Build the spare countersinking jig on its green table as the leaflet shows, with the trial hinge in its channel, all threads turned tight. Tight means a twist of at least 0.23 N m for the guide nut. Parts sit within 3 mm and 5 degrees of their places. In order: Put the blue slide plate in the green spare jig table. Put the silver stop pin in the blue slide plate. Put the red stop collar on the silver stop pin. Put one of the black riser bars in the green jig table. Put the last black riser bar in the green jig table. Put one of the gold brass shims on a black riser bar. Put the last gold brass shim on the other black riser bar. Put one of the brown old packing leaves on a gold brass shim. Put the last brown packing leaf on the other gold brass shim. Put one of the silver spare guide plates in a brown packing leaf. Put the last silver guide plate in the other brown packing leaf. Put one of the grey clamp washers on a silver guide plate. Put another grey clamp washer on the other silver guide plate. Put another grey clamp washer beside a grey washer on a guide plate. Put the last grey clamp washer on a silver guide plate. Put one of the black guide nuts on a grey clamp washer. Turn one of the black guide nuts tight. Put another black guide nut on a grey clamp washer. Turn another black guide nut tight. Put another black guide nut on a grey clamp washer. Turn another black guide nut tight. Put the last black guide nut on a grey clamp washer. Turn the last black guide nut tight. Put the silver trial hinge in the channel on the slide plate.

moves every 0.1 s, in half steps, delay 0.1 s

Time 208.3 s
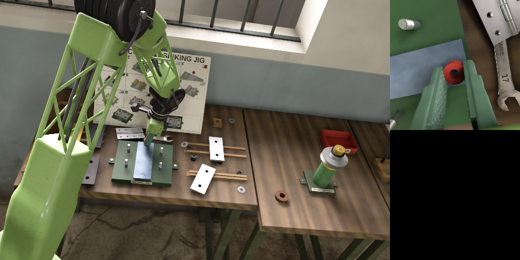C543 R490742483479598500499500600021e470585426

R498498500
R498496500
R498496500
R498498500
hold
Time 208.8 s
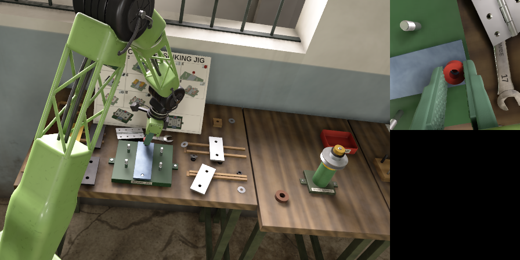C543 R490742483480598500499500600021e470585426

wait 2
R500502500
R500504500
R500508500
R500508498
hold
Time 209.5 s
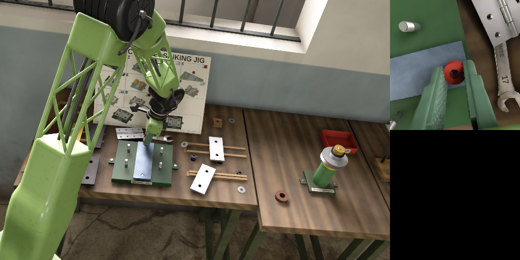C543 R489743483480598500499500600021e470585426

hold
hold
R500506500
R500512500
R500514502
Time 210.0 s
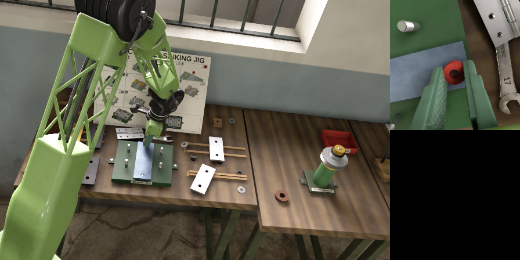C543 R489744483479598500499500600021e471586427

R500512500
R500508500
R500506500
R500504500
R500504500
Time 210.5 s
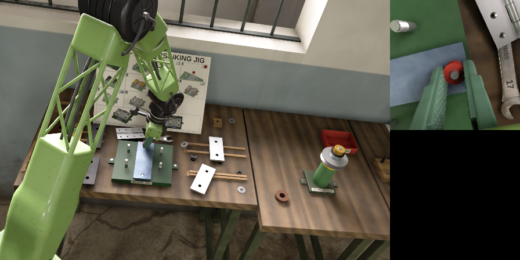C543 R489747483479598500499500600021e472587429

hold
hold
R500504500500500500510
R500504500500500500509
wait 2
R500496502
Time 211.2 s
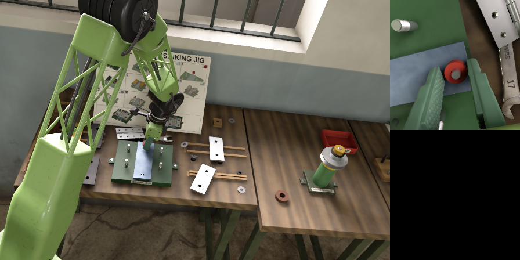C543 R489746482479598500500500600030e472587429

R500478502
R506450498500496496500
R514426491502488492500
R531430476503478486500
R554458459505468478500
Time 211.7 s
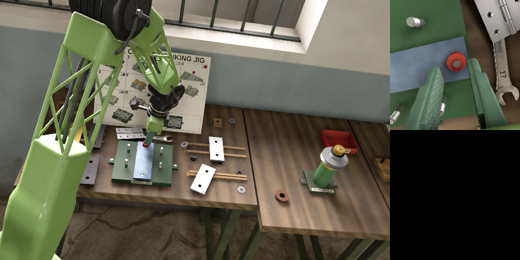C543 R491737482482598499496500600030e468582422

R557484455503466476500
R544496465501472480500
R525500481499482488500
R512500491500492494500
hold
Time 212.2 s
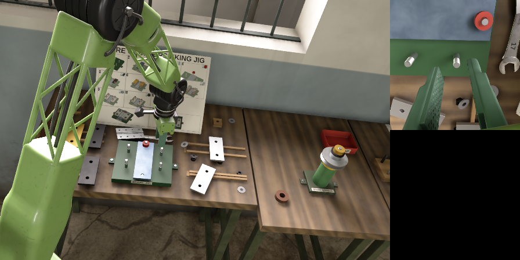C543 R502731473499600500471500596030e465577412

hold
hold
B502498504
B504495511
B507490519
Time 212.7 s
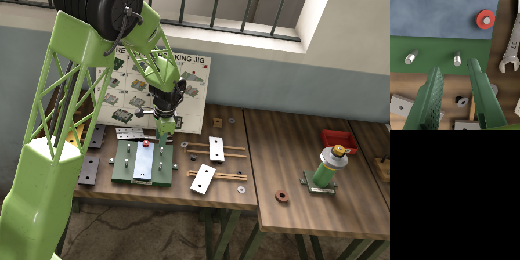C543 R502731474500600500469500595030e465577412

R500500500 B511486527
B514481534
B516476542
B519472549
B521467555
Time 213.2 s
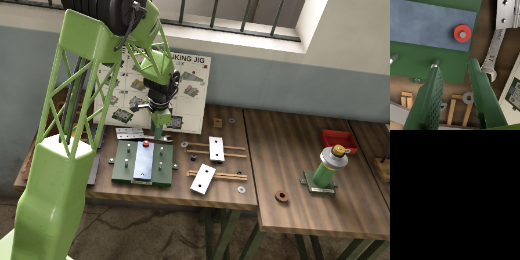C543 R497731483500600500458500591030e467577417

B521462561
B522457566
B522452571
B520447575
B519442579
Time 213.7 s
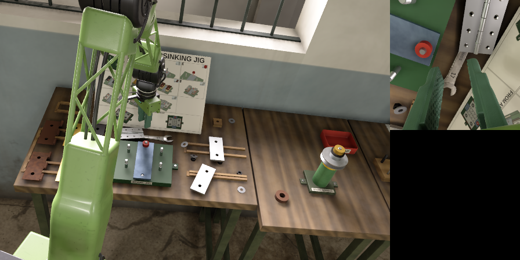C543 R485731495500600499438501578030e472577424

B517439582
B513436584
B509434584
B505433585
B501433584
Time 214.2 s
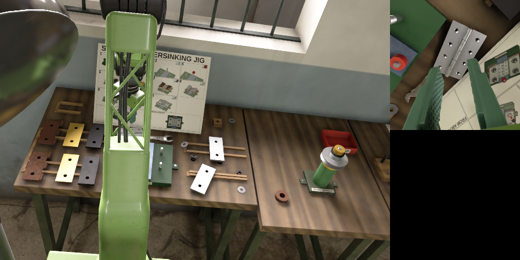C543 R471731497500600500417501556030e479577426

B497435583
B492438581
B489441579
B487445576
B485450572
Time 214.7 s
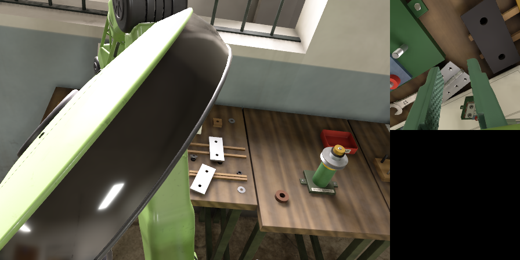C543 R458731484500600500404501528030e487577420

B484455567
B483460561
B483466555
B484471549
B486477542
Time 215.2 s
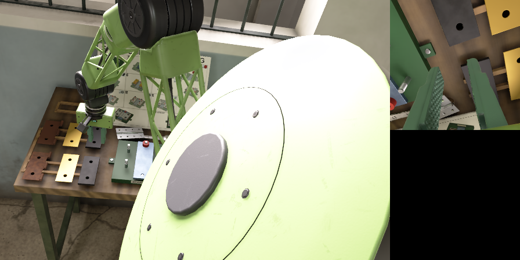C543 R449731464500600500400500504030e494577408

B488481535
B490486527
B493490520
B496494512
hold
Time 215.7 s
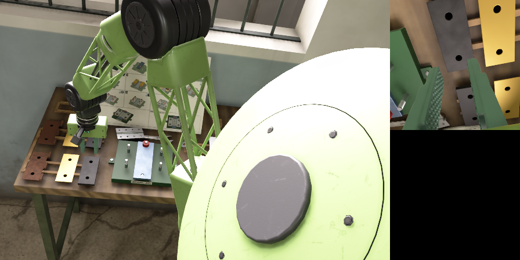C543 R446731454500600500400500494030e496577403

hold
hold
hold
hold
hold
R500514496500502500535
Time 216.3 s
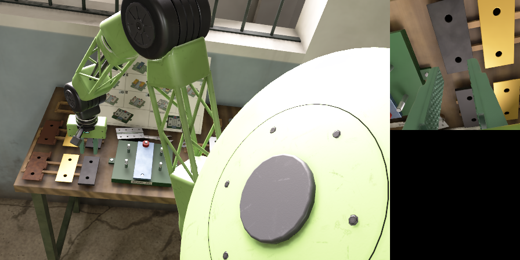C543 R446731454500600500400500494030e496577403

R500528492
R499538490500502500500
R499540488500504500500
R499540490
R500538492500502500500
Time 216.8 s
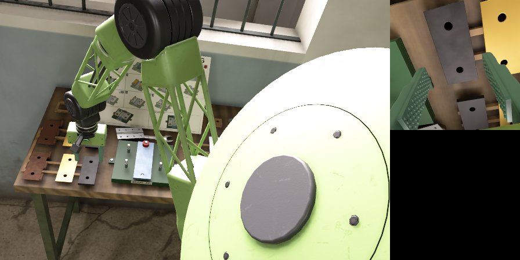C543 R446738452500600500400500496065e492580406

R500536494
R500534498
R500528500
R502522498
R500514498
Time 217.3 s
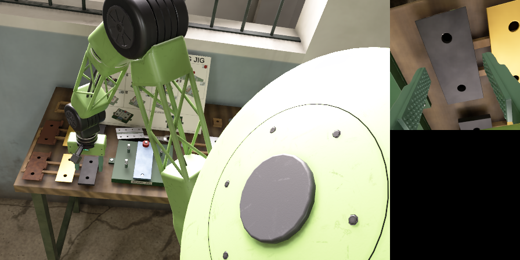C543 R446748451500600500400500497065e486584411

hold
hold
R500500500500500500474
hold
hold
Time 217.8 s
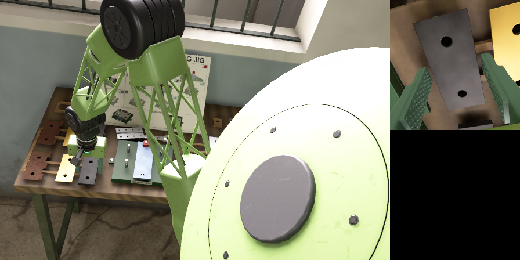C543 R446749450500600500400500497055e485585412

hold
hold
hold
R500496500
R500482500
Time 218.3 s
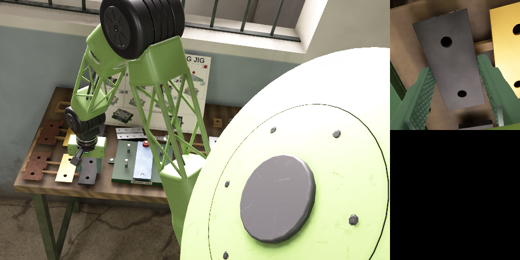C543 R446749450501600500400501497052e485585412

R500462502
R504438502
R512422505
R539432518
R568458534500502500500
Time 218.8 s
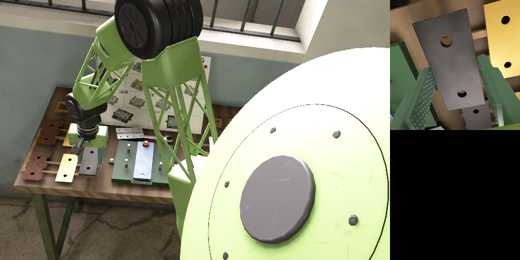C543 R448736451500600500400500497052e493579405

R587484543
R591494541500502500500
R584500539
R574500534500502498500
R554502525
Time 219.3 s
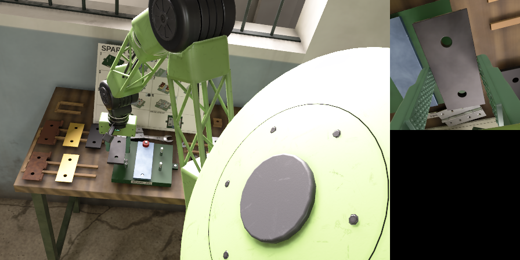C543 R470733462500600499400500499052e507575407

R531504516
R512504507
R504500502
hold
hold
R500510500
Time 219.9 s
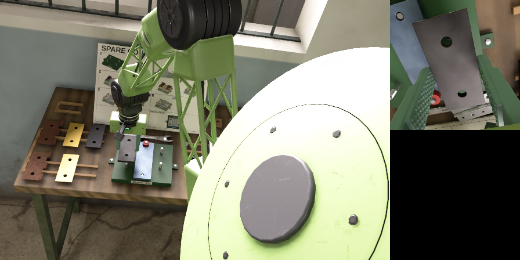C543 R476734465501600499400501499052e510575409

R500520500498500500500
R500522500
R500514500
R500512500
R500514500
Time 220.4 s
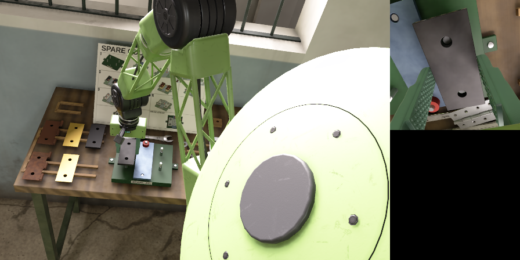C543 R476738465501600499400501499052e508577413

R500514500
R500510498
R500506500
R500504500
R500504500
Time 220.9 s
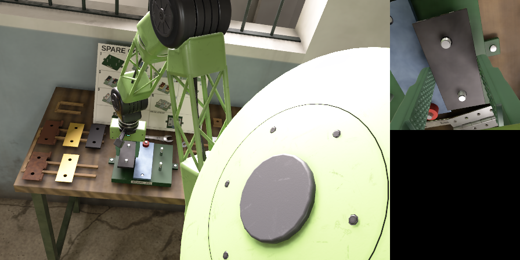C543 R476741465501600499400501499052e507579416

R500504500
hold
hold
hold
R500502500500500496500
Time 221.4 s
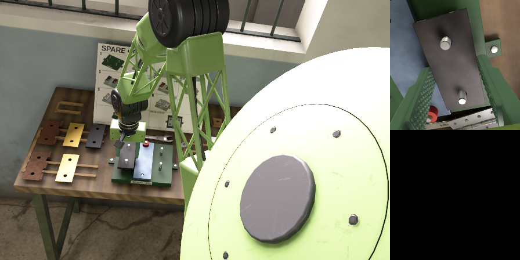C543 R476743465501600499400501499052e506579416

R500506500502500492500
R500508500502500492500
R500506500500500492500
R500508500
R500510498
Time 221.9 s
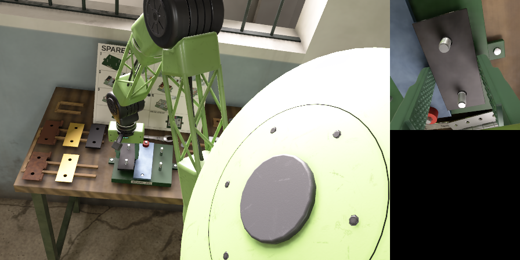C543 R476744465506600499400506499052e503581418

R500508498500500500500
R500504500
R500502500
hold
hold
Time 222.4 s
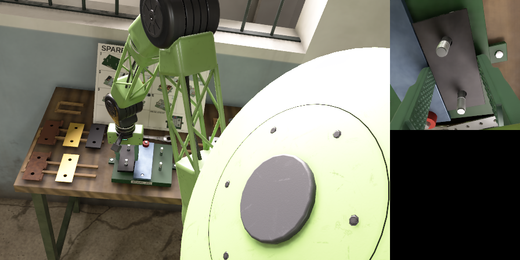C543 R476746465507600499400507499052e502582419

R500502500498500498510
R500502500498500500506
hold
R502504500500500500500
R500502500
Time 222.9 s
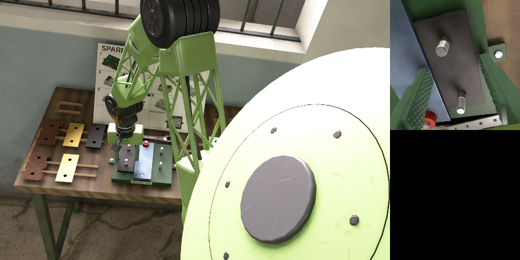C543 R476746465507600499400507499058e502582419

R500488500
R500468500
R490446505
R479438511500502500500
R471456516500518500500
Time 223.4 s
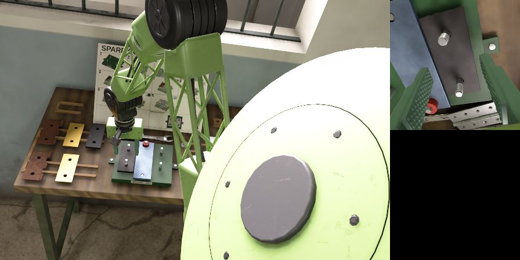C543 R474738466507600499400507499058e505579415

R469482516502536500500
R469496518504556500500
R469496516506572500500
R471498516504580502500
R469500516504580502500
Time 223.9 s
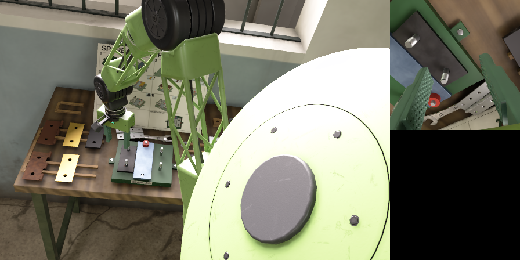C543 R466734470507600499411506545058e503579413

R471498516506580502500
R469500516506580502500
R469500516504580502500
R469500516504580502500
R471500514504580502500
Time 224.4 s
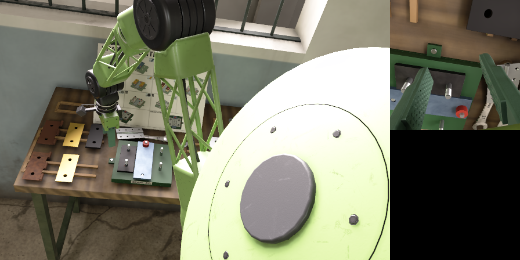C543 R458733474504600499465502594058e499581415

R473500516502580502500
R473500516502582502500
R475500513504584502500
R475500511504584502500
R475500513502584502500
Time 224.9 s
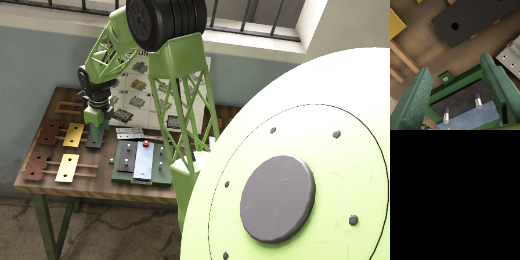C543 R450733478503600500539499592058e496583417

R477500511500584502500
R482500509502584502500
R488502507502584502500
R490500505500584502500
R490500505500576502500
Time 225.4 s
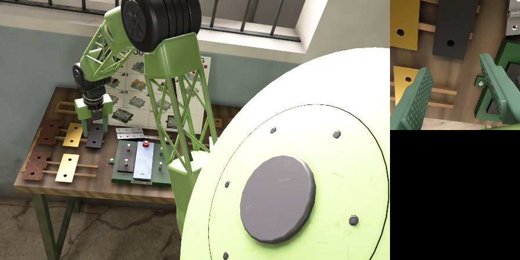C543 R446734480501600500593499537058e493585419

R490500505500558502500
R492500504500536500500
R496500502500516500500
hold
hold
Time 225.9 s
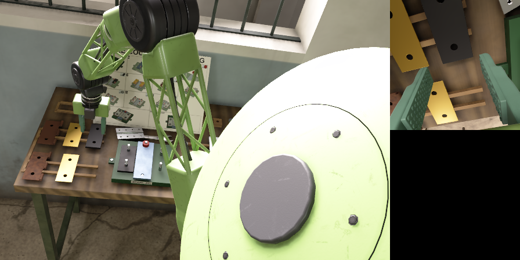C543 R444733481500600499600500500058e492585420

hold
R501510512500500500507
R500524528
R500540542
R501548546
R500548536
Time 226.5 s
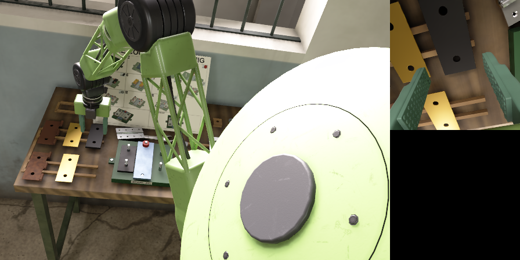C543 R444738486500600499600500500065e490589425

R501546520
R500536506
R500528502
hold
R500504500
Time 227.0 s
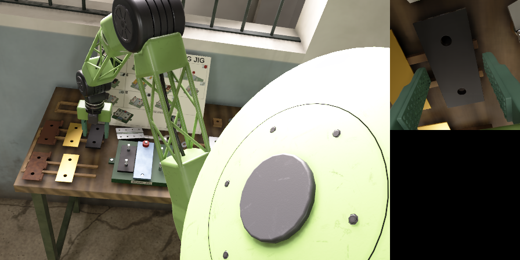C543 R444749491500600499600500500065e486595433

hold
hold
R500500500500500500474
hold
hold
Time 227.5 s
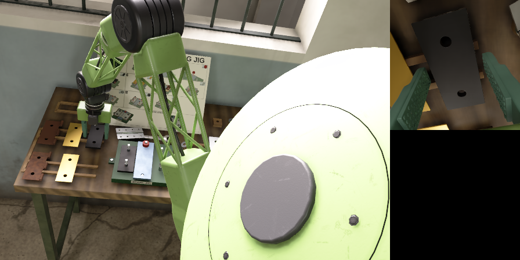C543 R444749491500600499600500500062e486595434

hold
hold
hold
R500496500
R500480500
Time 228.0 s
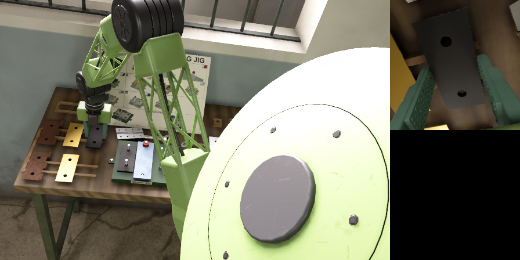C543 R444749491500600499600500500052e486595434

R500458500
R500432496
R503416488
R522432465
R545464443
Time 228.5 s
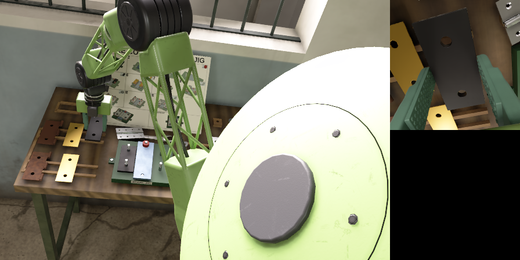C543 R444737490500600499600500500052e491589427

R571488444
R590494455
R600496464
R600498466
R602498466
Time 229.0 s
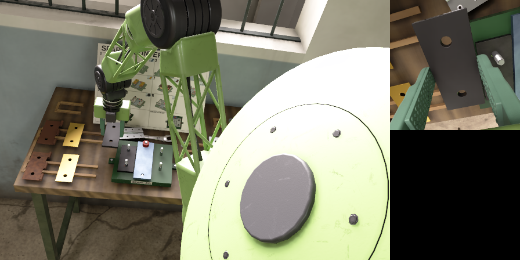C543 R463733478499600500600501500052e504580416

R602498468
R602496468
R600498468
R594498471
R583498473
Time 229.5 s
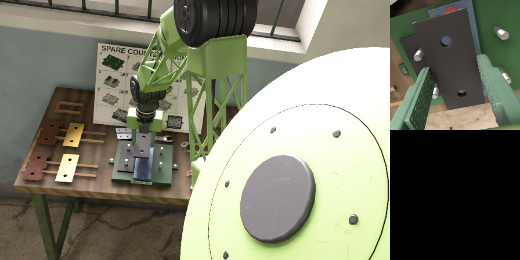C543 R490733469499600500600501500052e519574410

R559502481
R537504490
R518504497
hold
hold
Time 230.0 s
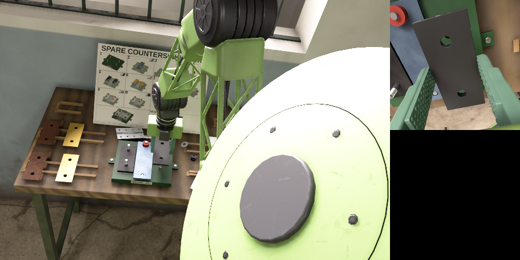C543 R505734465500600499600500500052e526572408

hold
R500510500
R500522500
R500522502
R500512500
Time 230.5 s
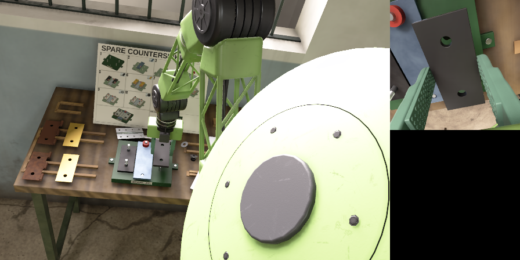C543 R505736465500600499600500500052e525573411

R500512498
R500516500
R500514500
R500508500
R500506500
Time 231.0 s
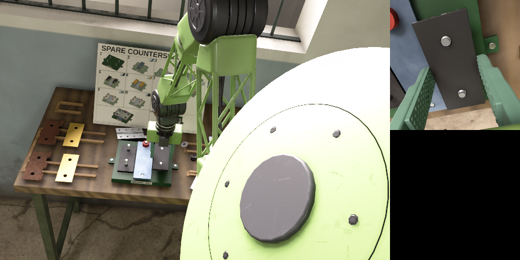C543 R505741465500600499600500500052e523575415

R500504500
R500504500
R500502500
R500502500
hold
